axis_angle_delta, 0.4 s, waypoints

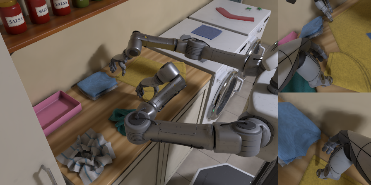R 871 -45 39, 3 0 -100, 100 0 3, 54, tips 13 16 134, 25 86 135, 6 86 135, -11 87 131. L 607 32 39, 0 0 -100, -99 -15 0, 54, tips 13 -16 134, 25 -86 135, 6 -86 135, -11 -87 131. Base. Camera 128 864 915, 41 -63 -67, -84 -54 0

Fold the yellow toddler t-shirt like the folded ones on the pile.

right position: 0.4 0.5 -1.2; rotation: -0.21 0.98 -0.03 0.9; gripper: 5.5; thumb: 0.0 0.0 0.0; index: 0.0 -0.1 0.0; middle: 0.0 0.0 0.0; ring: 0.0 0.0 0.0
left position: -0.2 -0.2 -1.2; gripper: 5.4; thumb: 0.0 0.0 0.0; index: 0.0 0.1 0.0; middle: 0.0 0.0 0.0; ring: 0.0 0.0 0.0
base: 0.0 0.0 0.0
